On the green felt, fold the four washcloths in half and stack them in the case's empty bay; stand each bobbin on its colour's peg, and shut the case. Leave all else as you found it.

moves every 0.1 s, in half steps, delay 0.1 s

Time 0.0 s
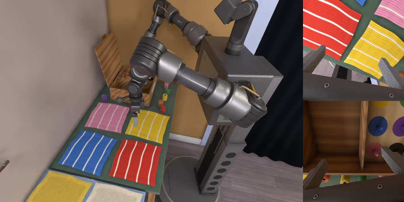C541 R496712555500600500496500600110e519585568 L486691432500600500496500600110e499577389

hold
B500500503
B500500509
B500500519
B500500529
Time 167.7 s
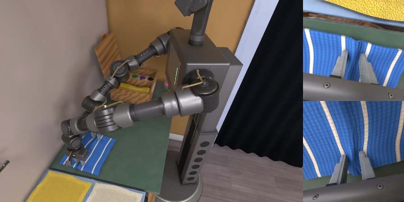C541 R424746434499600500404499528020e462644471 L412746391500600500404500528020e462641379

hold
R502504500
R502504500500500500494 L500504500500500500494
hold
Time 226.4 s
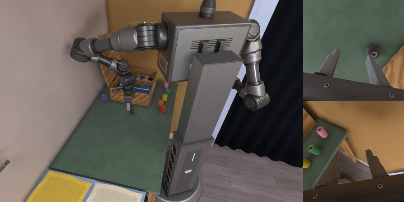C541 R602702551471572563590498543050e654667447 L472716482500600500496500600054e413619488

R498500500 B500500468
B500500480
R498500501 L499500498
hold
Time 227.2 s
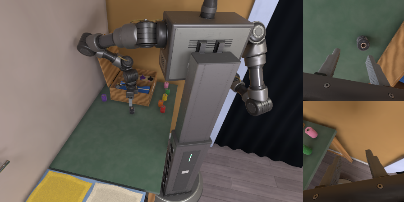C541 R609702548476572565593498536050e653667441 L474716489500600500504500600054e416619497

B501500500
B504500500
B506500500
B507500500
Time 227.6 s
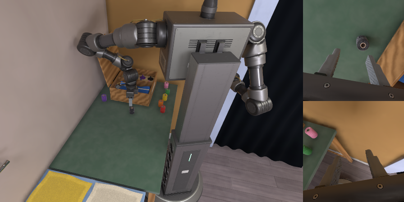C541 R609702549476572566593498536050e653667442 L474716490500600500504500600054e415619498

B506500500
hold
hold
hold
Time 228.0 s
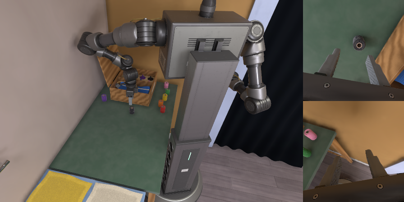C541 R609702551476572565593498536050e653667444 L474716492500600500504500600054e415619500

hold
hold
hold
hold
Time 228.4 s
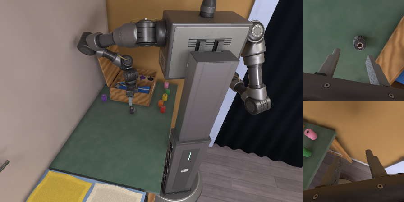C541 R609702551476572565593498536050e653667444 L474716492500600500504500600054e415619500

hold
hold
hold
hold
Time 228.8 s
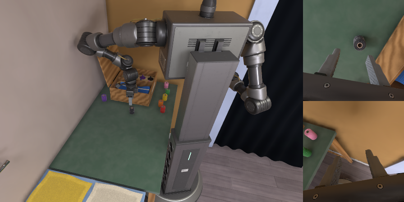C541 R609702551476572565593498536050e653667444 L474716491500600500504500600054e415619500

hold
hold
hold
hold
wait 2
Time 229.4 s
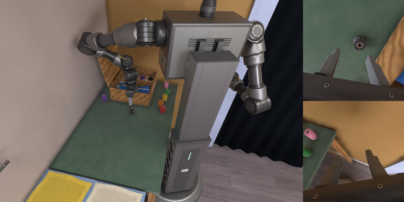C541 R609702551476572565593498536050e653667444 L474716491500600500504500600054e415619500

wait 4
L501508504
L502518509
L501528515
L501532515
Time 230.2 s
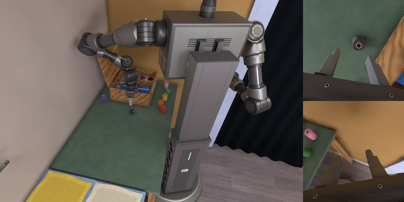C541 R609702551476572565593498536050e653667444 L474719493500600500504500600054e416621500

L500536516
L502536515
L503536513
L502534509
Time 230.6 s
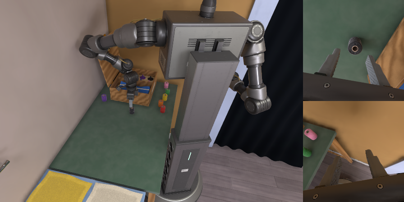C541 R609702551476572565593498536050e653667444 L474726496500600500504500600054e417624500

L501532504
L500532502
L498530500
L500532500
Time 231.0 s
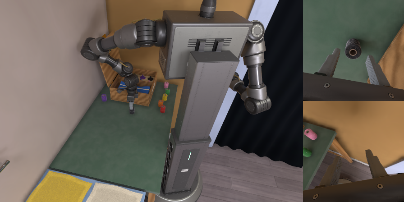C541 R609702551476572565593498536050e653667444 L474732496500600500504500600054e419628499

L500530500
L502528500
L500522500
L500518500
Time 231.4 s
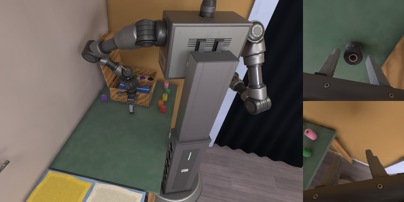C541 R609702551476572565593498536050e653667444 L474737497500600500504500600054e420631498

hold
L500504500
hold
hold
L500500500500498500475
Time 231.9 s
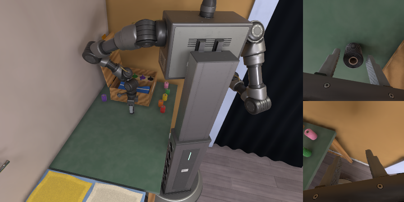C541 R609702551476572565593498536050e653667444 L474739496500600500504500600054e420631498

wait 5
L500500500500500500490
hold
hold
hold
hold
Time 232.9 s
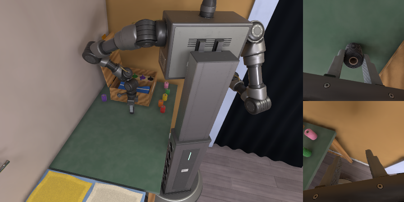C541 R609702551476572565593498536050e653667444 L474739496500600500504500600036e420631498

hold
L500484502
L501468502
L501454504
L503448503e492472515
L503442505e491468518
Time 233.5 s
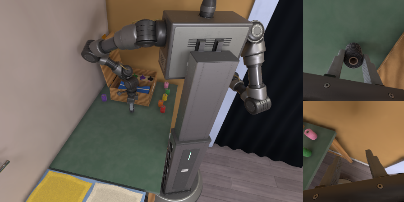C541 R609702551476572565593498536050e653667444 L474733497500600500503500600036e419627499

L501440504e493466521
L501442504e495468521
L502444507e500468527
L505444512
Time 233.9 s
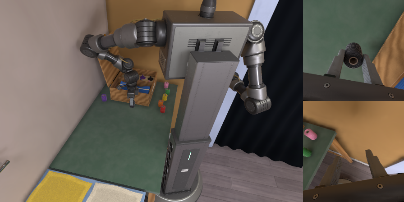C541 R609702551476572565593498536050e653667444 L475721498500600500503500600036e417621503

L507446520
L509446531
L511450540
L513458547
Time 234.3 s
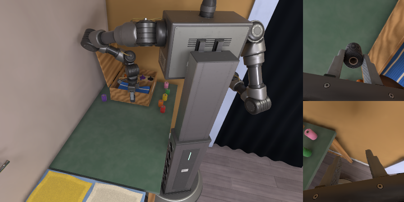C541 R609702551476572565593498536050e653667444 L476711502500600500504500600036e419614510

L517470549
L517482556500502500500
L520492563500504500500
L523496574500506500500e532480547
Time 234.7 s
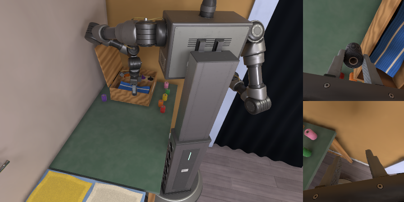C541 R609702551476572565593498536050e653667444 L479705512500600500504500600036e423610519

L527496583502506500500
L531496590502506500500
L535498593500506500500
L536498597
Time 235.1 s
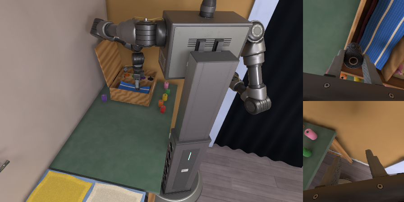C541 R609702551476572565593498536050e653667444 L484705528500600500508500600036e431607528

L537498600500504500500
L535498599502506500500
L536498595
L532498586502506500500
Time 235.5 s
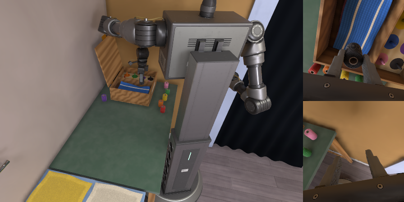C541 R609702551476572565593498536050e653667444 L491705547500600500512500599036e441605537

L532498580500506498500
L529500573e550490533
L528500571500504500500e550492531
L526502568502504500500e552496529
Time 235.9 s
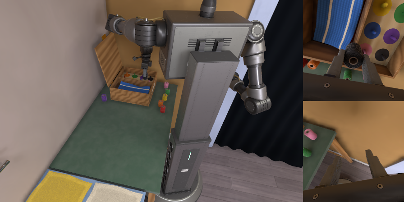C541 R609702551476572565593498536050e653667444 L497705562500600500515500599036e450604543

L527502566502504500500
L525502564500504500500
L526502560500504500500
L525502558502504500500
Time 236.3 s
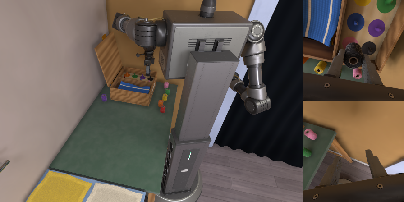C541 R609702551476572565593498536050e653667444 L502705575500600500517500598036e460604548

L522504551502504500500
L518502544500504500500
L514502534500504500500
L507500520
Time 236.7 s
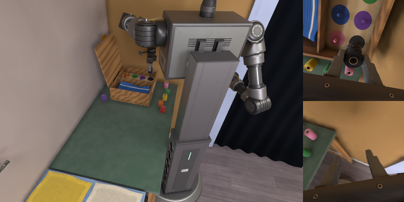C541 R609702551476572565593498536050e653667444 L506706585500600500520500598036e468604551

hold
L500500500
hold
hold
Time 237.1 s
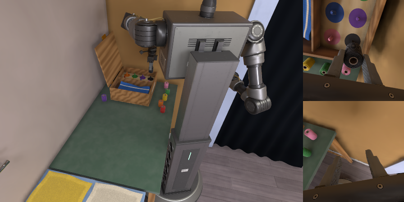C541 R609702551476572565593498536050e653667444 L507706586500600500521500598036e469604551

L502508499
L502518499
L503526497
L500526498
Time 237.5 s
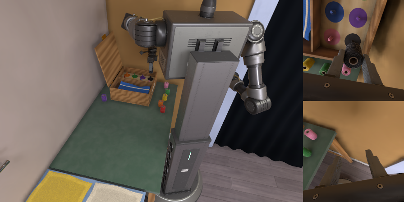C541 R609702551476572565593498536050e653667444 L507708586500600500521500598036e470606551

L500526498
L500524500
L500522500
L500520500
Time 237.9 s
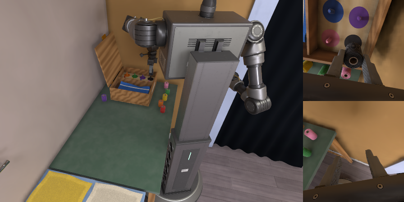C541 R609702551476572565593498536050e653667444 L507713586500600500521500598036e472609550

L500520500
L500518500
L500516498
L500512498
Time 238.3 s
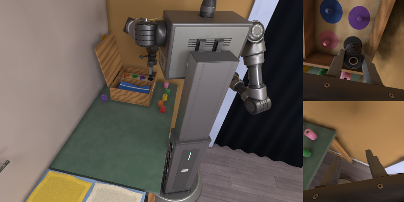C541 R609702551476572565593498536050e653667444 L507717586500600500521500598036e473612550

hold
hold
hold
L500504500
L500508500
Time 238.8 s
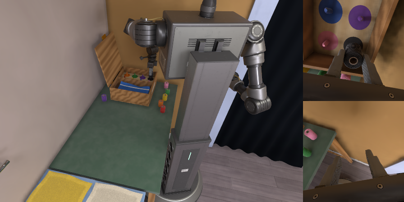C541 R609702551476572565593498536050e653667444 L507718586500600500521500598036e473612550

L500514500
L500516500
L500516500
L500514500
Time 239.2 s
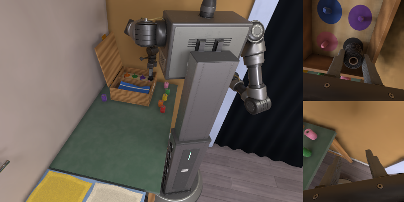C541 R609702551476572565593498536050e653667444 L507721586500600500521500598036e475614549

L500512500
L500510500
L500506500
hold
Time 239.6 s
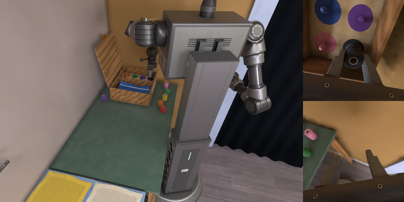C541 R609702551476572565593498536050e653667444 L507723586500600500521500598036e475616549

hold
L500502500500500500510
L500502500500500500507
hold
hold
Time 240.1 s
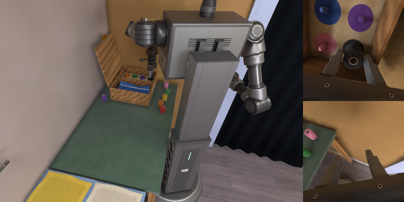C541 R609702551476572565593498536050e653667444 L507723586500600500521500598043e476616549

L500498500
hold
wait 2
L500488500
L500476500
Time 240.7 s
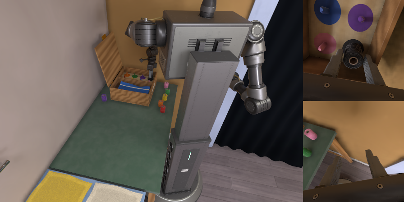C541 R609702551476572565593498536050e653667444 L507723586500600500521500598043e475616549

L500464500
L500462498
L500464500
L500470500
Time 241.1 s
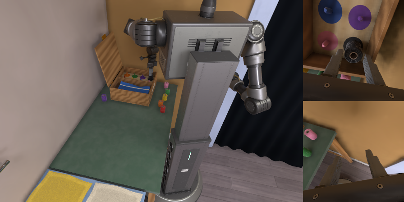C541 R609702551476572565593498536050e653667444 L507716586500600500521500598043e472611550

L509478498
L519484497500500500503
L537490491
L550492488500500500505
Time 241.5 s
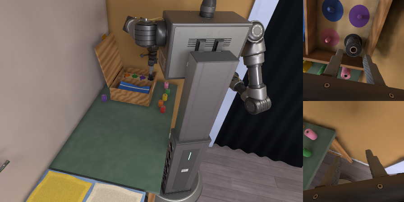C541 R609702551476572565593498536050e653667444 L509712585500600500521500598046e473609551

L561494488
L565498487
L569504486
L572508485500500500504
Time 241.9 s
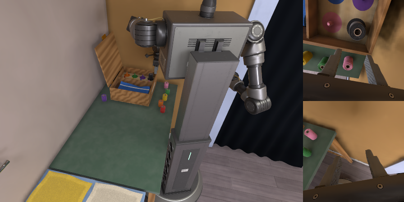C541 R609702551476572565593498536050e653667444 L521711583500600500521500598048e481610552

L571514487
L565518487
L554526491
L541532492
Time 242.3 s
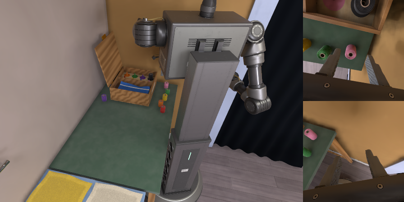C541 R609702551476572565593498536050e653667444 L534714581500600500521500598052e492613552

L530536495
L524538494
L519536497
L517530496
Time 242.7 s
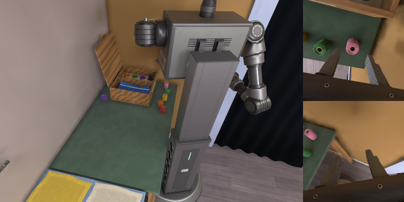C541 R609702551476572565593498536050e653667444 L540721580500600500521500598052e499619550

L511518499
hold
hold
hold
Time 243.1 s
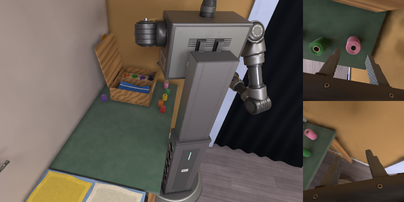C541 R609702551476572565593498536050e653667444 L542725579500600500521500598052e501620549

L500510500
L500524500
L500536500
L500538502
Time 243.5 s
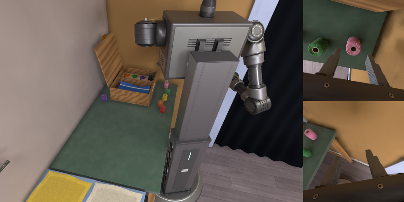C541 R609702551476572565593498536050e653667444 L542727579500600500521500598052e503623548

L500538500
L498536500
L500532498
L500526500
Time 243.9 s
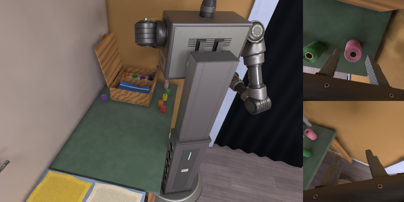C541 R609702551476572565593498536050e653667444 L542735579500600500521500598052e507628546

L500520500
L500516502
L500510500
hold
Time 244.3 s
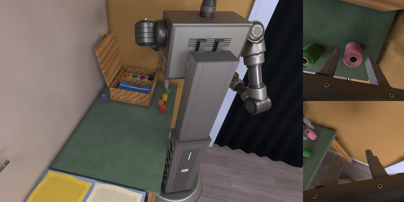C541 R609702551476572565593498536050e653667444 L542739579500600500521500598052e510630544

hold
hold
L498500501500500500477
hold
L500500500
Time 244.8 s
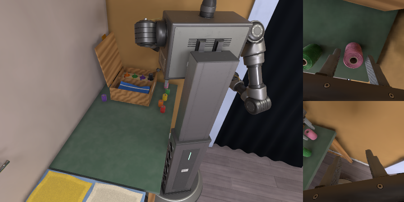C541 R609702551476572565593498536050e653667444 L542739579500600500521500598052e510630544

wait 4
L500500500500500500490
hold
hold
hold
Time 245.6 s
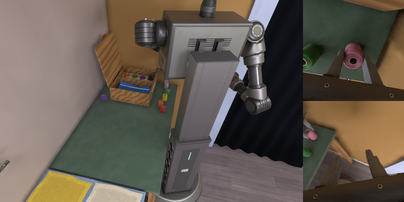C541 R609702551476572565593498536050e653667444 L542739579500600500521500598037e510630544

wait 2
L498484500
L498466500
L496448499
L497442497
L495438497
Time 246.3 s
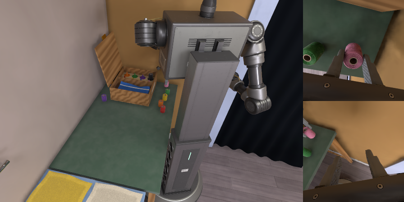C541 R609702551476572565593498536050e653667444 L542734579500600501521499598037e506626546

L495436497
L495436497
L492442498
L487444495
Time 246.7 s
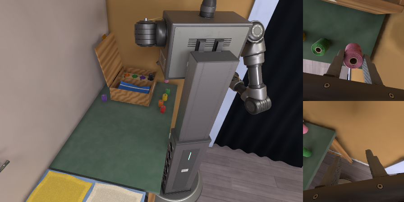C541 R609702551476572565593498536050e653667444 L540720579500600501521499598037e497616551

L477446494
L465448491
L455454491
L447464489
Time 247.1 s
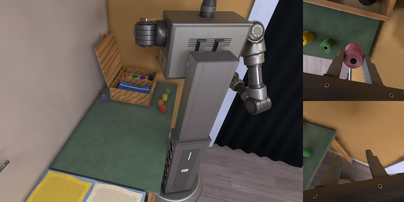C541 R609702551476572565593498536050e653667444 L536710577500600501521499598037e488609553

L445472488
L440486485
L434494484
L427500480
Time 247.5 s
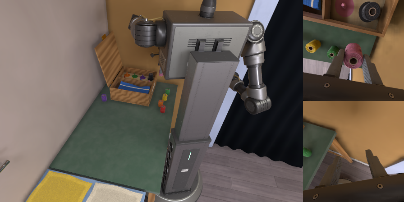C541 R609702551476572565593498536050e653667444 L525705575500600501521499598037e475606552

L425500479
L431500481
L442500484
L457504489
